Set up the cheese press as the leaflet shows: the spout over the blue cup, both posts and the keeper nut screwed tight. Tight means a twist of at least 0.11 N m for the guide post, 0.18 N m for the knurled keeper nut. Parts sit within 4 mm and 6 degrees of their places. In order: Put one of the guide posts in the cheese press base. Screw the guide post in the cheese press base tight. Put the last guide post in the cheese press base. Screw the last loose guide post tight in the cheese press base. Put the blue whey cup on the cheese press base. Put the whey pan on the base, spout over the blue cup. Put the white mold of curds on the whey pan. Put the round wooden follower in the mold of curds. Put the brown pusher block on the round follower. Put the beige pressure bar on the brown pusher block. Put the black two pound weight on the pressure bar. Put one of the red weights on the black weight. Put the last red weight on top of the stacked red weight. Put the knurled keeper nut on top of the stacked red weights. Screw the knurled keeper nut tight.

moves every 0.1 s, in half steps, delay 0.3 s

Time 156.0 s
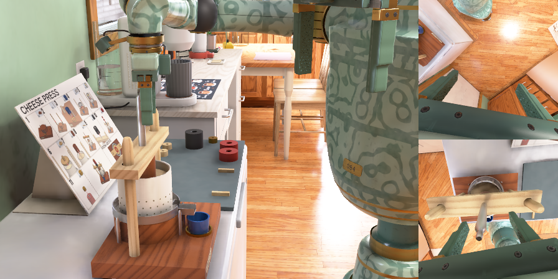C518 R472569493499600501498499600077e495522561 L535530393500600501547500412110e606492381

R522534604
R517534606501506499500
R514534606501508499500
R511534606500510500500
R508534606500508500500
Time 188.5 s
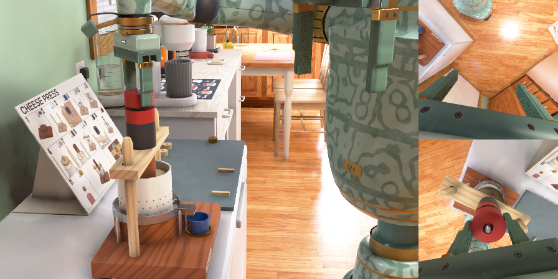C518 R466561491499600501447499585057e496517555 L535530393500600501547500412110e606492381

R501500501500500500517
hold
hold
hold
R501486501
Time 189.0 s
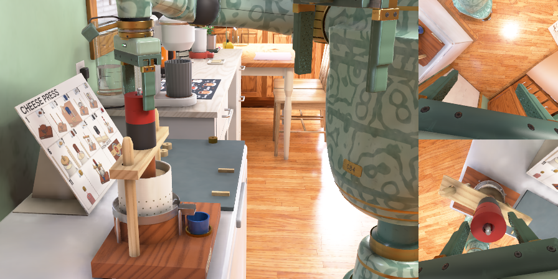C518 R466562491499600501447499585074e496518555 L535530393500600501547500412110e606492381

R503464506500498500500
R508446526500496500500e502478520
R516446560500494500500e502478557
R521464588500492500500
R524494605500492500500
R525516609500490500500
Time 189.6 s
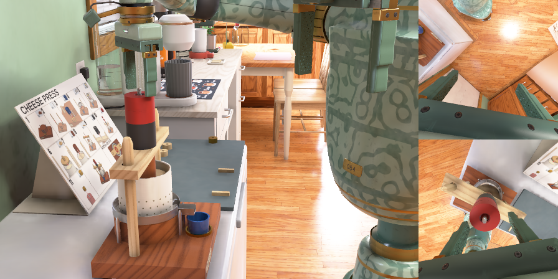C518 R467554494499600501445499584074e496515557 L535530392500600501547500412110e606492381

R525532609501486499500
R525540607501484499500
R526544605501486499500
R525548604501488499500
R522552604501490499500
